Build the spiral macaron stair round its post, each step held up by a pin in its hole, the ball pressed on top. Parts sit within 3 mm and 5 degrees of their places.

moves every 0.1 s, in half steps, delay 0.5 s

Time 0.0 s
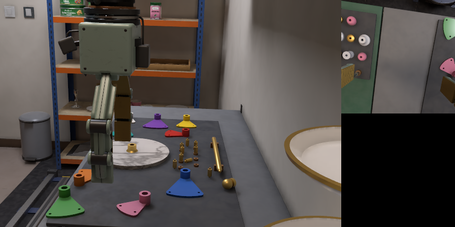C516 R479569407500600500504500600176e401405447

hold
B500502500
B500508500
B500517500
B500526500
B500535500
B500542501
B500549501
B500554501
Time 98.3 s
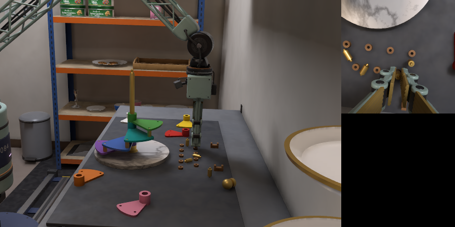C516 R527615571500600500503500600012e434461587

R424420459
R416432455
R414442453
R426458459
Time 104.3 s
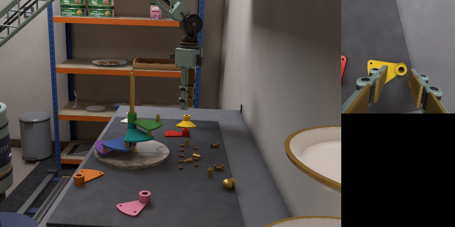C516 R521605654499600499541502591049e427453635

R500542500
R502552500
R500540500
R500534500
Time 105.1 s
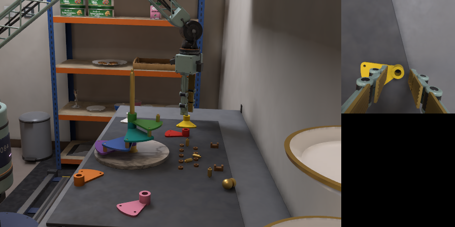C516 R521612655500600500542500591049e429456635

R500500500500500500460
R500500500500500500460
R500500500500500500460
R500500500500500500460
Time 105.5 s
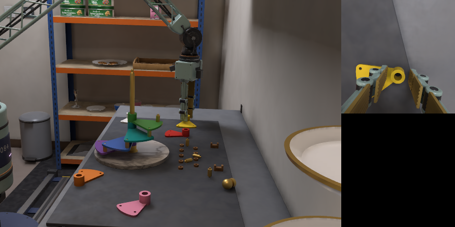C516 R521619655500600500542500591049e432459636

R500500500500500500471
hold
hold
hold
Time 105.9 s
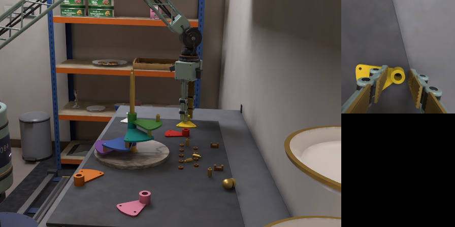C516 R521619655500600500542500591043e432459636

R500478500
R500456498500498500500
R496438488500492500500
R490438476500486500500
R478430458500474500500
R470422440500464502500
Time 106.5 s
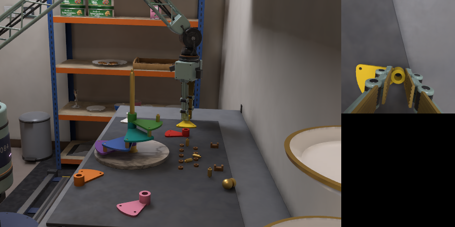C516 R521619655500600500542500591027e432459636

R466420430500458502500
R466422430498458504500
R466422430498458504500
R468422430496456502500
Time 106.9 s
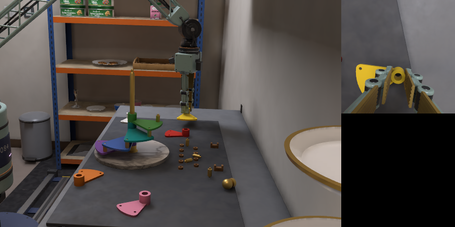C516 R520608653501600500537500593027e427453634

R465422428498456502500
R465422428498456502500
R465424428498458504500
R466422430496456504500
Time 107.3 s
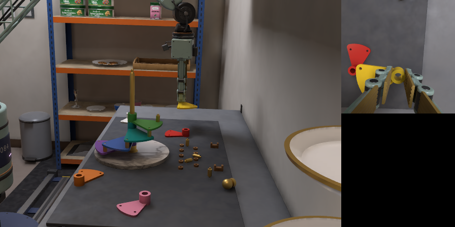C516 R514592639501600501509499600027e416441625

R465422428496456502500
R465424428496456502500
R463428424498456502500
R461432422498456504500
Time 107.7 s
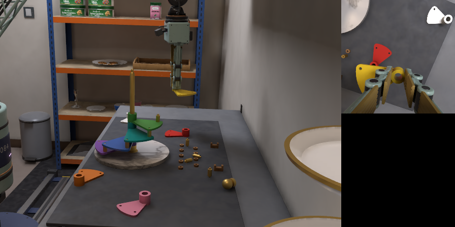C516 R507575625502600501478499597027e404431617

R459440414498454502500
R459448412496454502500
R455458406496454502500
R455468406496454502500
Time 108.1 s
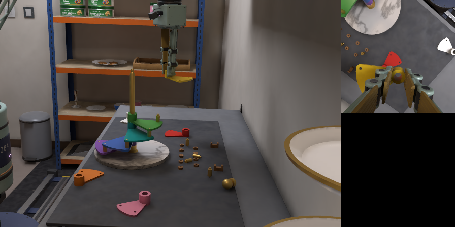C516 R499559610502600501448500586027e392423610

R453480402498454502500
R451486400498454502500
R451494398496456502500
R453498404496458502500
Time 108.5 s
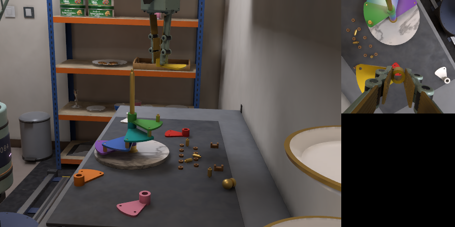C516 R491546593501600501423500564027e381417603

R461500420496466502500
R472500438496474502500
R482502460496484502500
R490502478496490502500
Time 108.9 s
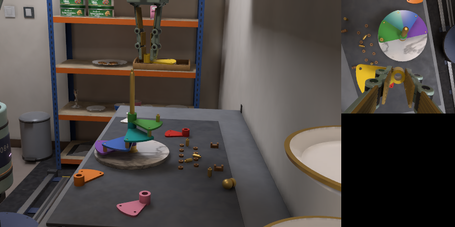C516 R481541573501600502406501535027e373414596

R496502490
hold
hold
hold
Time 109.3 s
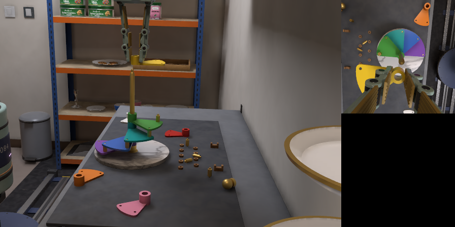C516 R473541556501600502401501510027e368412590

R500510496
R500522492
R500530494
R500534498500498500500
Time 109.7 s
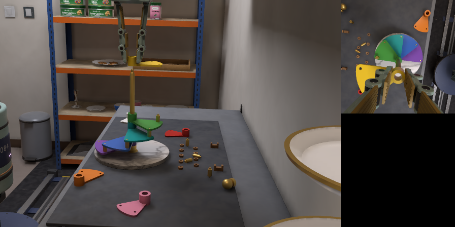C516 R471541553500600500400500506027e368412589

R500542502
R500552502
R500570502
R500586502
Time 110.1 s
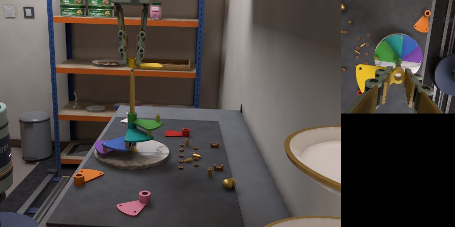C516 R471543553500600500400500506027e369413589

R502594502
R500590502
R500580502
R500564500
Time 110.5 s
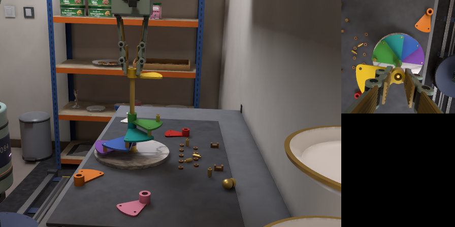C516 R471552552499600500400499505027e372414587

R498542500
R498524500
R498510502
R500506504
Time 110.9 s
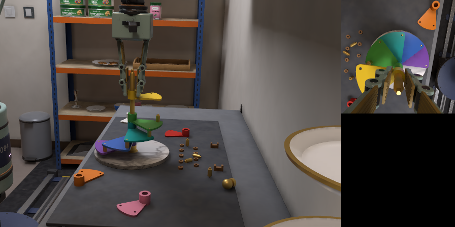C516 R472571553499600500400499505027e381419585

R500504504500498500500
R500504504
R500504502500498500500
hold
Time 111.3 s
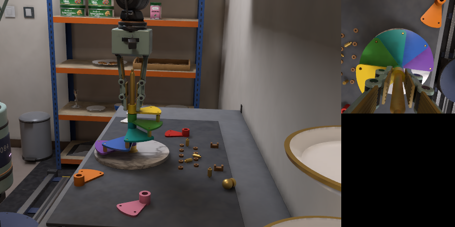C516 R471581553500600500400500505027e385421583

hold
hold
R500502500500500500522
hold
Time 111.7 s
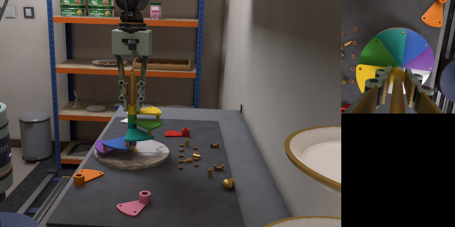C516 R471581554500600500400500504027e385421583

hold
R500502500
hold
hold
hold
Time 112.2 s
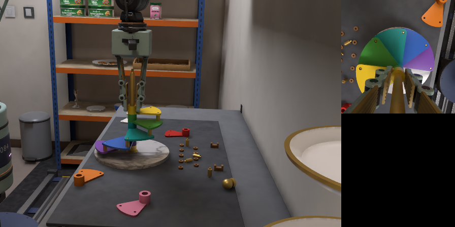C516 R471581554500600500400500503027e386421583

hold
R500490520
R502480540
R506474554
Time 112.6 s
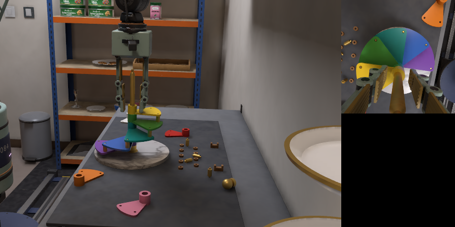C516 R471582554500600500400500503050e386422583

R516478556500500500497
R540486558500498500500
R566494562502496500495
R586502563502496500500
R594508559502496500496
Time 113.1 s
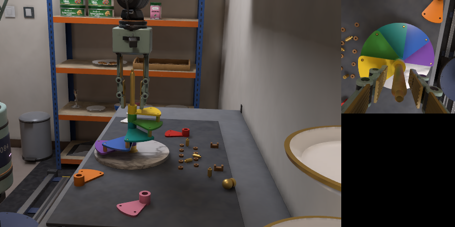C516 R472579559500600500400500503050e385421585

R596524549502494500500
R596544537502494498496
R588564517502494496500
R580580501502494496497
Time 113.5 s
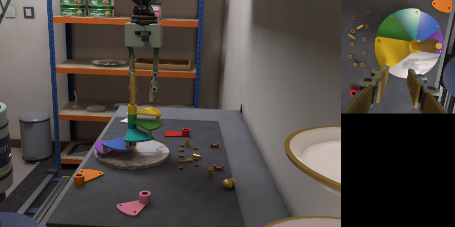C516 R482577572500600499400500502043e387421592

R570594488502494496500
R560594482
R548578482500496494500
R538560484
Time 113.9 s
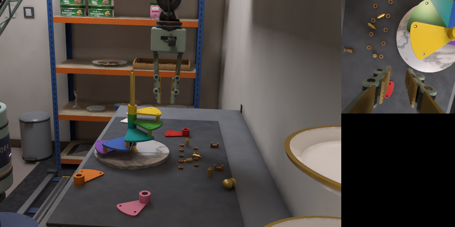C516 R501582581498600499400498498035e403431596

R524540490500498496500
R516526492500498496497
hold
R500502498
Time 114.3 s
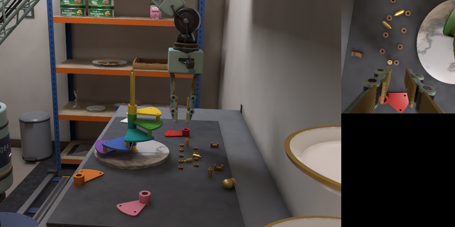C516 R515600579498600500400498495032e420445593

hold
hold
hold
hold
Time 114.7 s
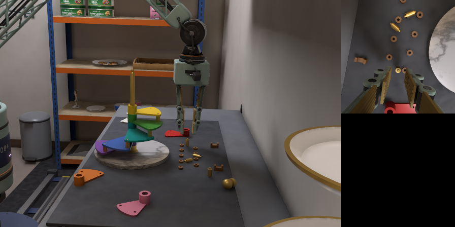C516 R520608577499600500400499493032e427452591

hold
R500516500
R500532500
R500540500
R500534500
R500530500
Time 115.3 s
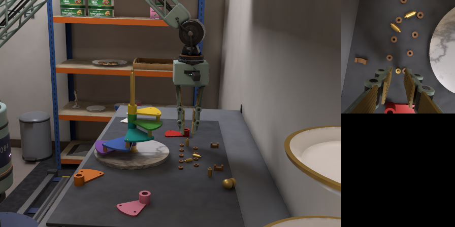C516 R520608577500600500400500493029e427452591

R500526500
R500516500
hold
hold
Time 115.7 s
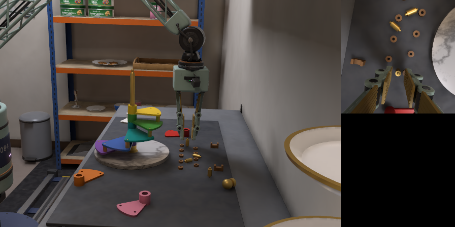C516 R520614577500600500400500493029e429455591

R498500500500500500471
hold
R500500500
hold
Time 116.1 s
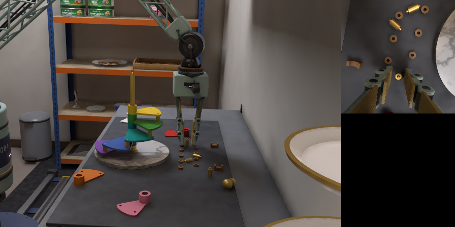C516 R520619577500600500400500493029e431457591

hold
hold
hold
hold
R498480500
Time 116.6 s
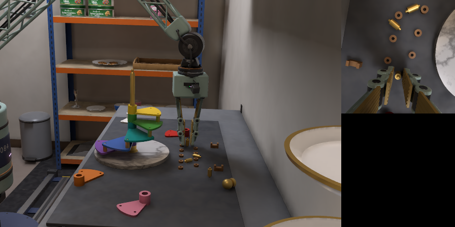C516 R520619577500600500400500493014e431457591

R496456498
R488434496
R480428494
R466420490
R456410486
R448410484
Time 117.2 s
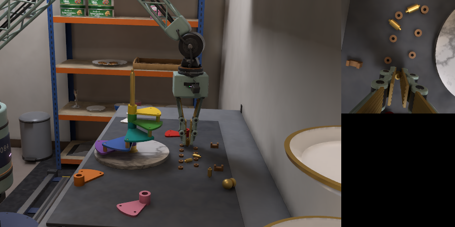C516 R520618577500600500400500493011e431456591

R444414482
R436420480
R428424479
R426430477
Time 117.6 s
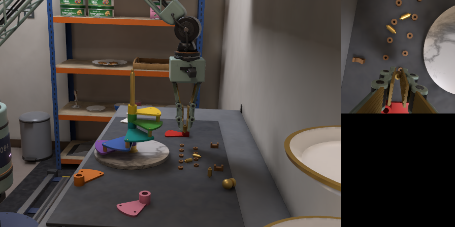C516 R516603576501600500400501493011e422447591

R428436477
R440454480
R454474486
R476498492
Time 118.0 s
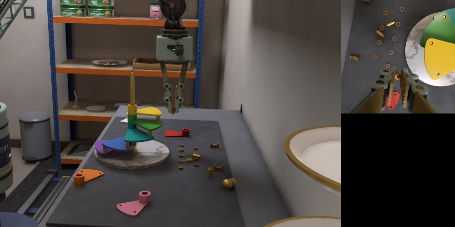C516 R504585572502600500400502493011e407434591

R490510496
hold
R500504500
hold
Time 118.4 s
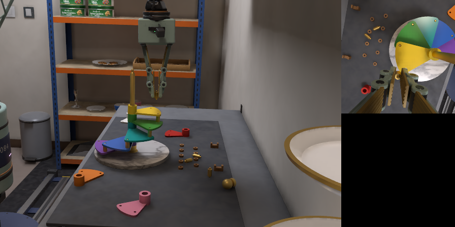C516 R489572568502600500400502493011e391423590

hold
R500516498
R500532498
R502536500
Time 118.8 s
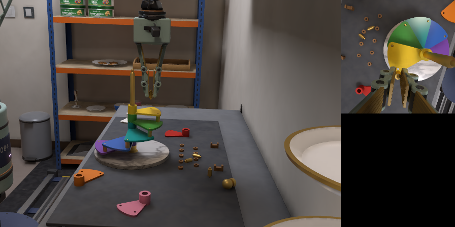C516 R486572567500600500400500493011e390423590

R500526500
R500520500
R500516500
R498512500
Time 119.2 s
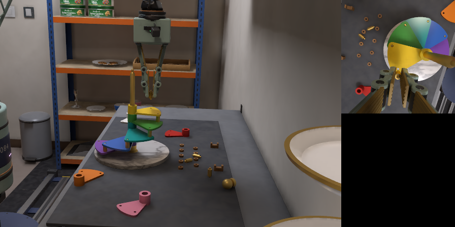C516 R486573567500600500400500493011e391423590

R498508500
R500506500
hold
hold
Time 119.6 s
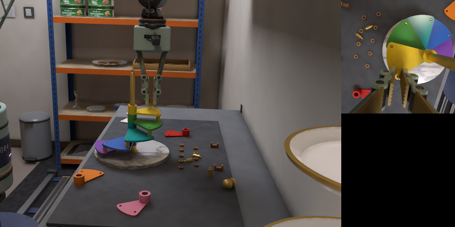C516 R486579567500600500400500493011e394425589

hold
R500500500500500500517
hold
hold
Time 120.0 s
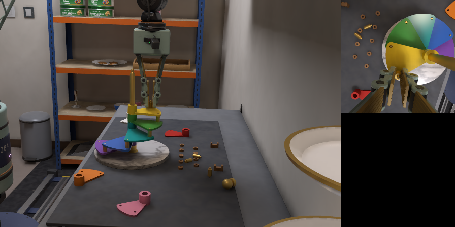C516 R486581567500600500400500493011e394426589

hold
hold
hold
hold
hold
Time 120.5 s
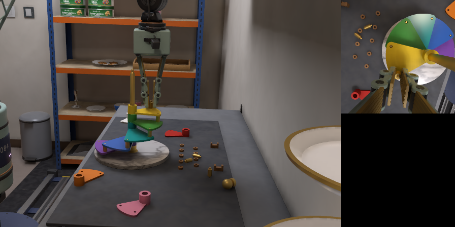C516 R486581567500600500400500493017e394426589

R500478500
R496456500
R476450498
R452468494500500500504
R422496489
R402516487500498500506
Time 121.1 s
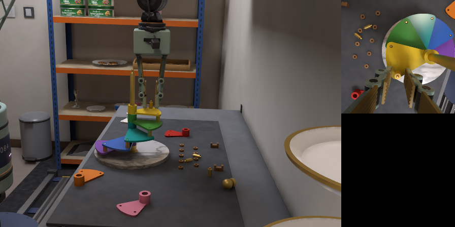C516 R486581567500600500400500493029e394426589

R392530485
R390530481500498502500
R396532469
R406536455500498504505
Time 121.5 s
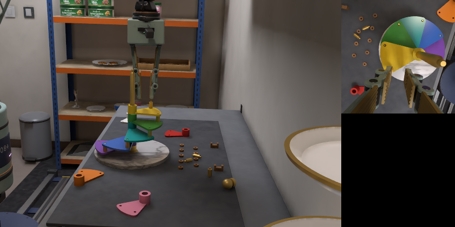C516 R479573566501600500400501493029e387421590

R422540435
R439542418500498504500
R461540404498498504500
R479540398498498504505
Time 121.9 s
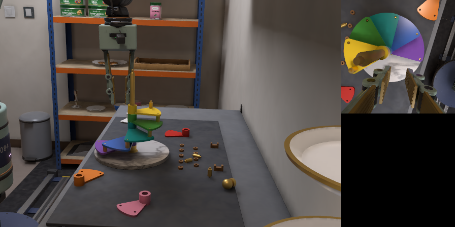C516 R457579562502600500400502491035e375415589

R491540392
R497538390496498502500
R501538390
R501538390496498502504
